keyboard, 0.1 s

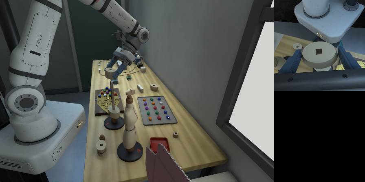R -117 264 679, -60 70 -39, -55 0 84, 79. Base. Camera 562, 1 47 88, 100 -1 0

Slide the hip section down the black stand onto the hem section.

> f4 x10
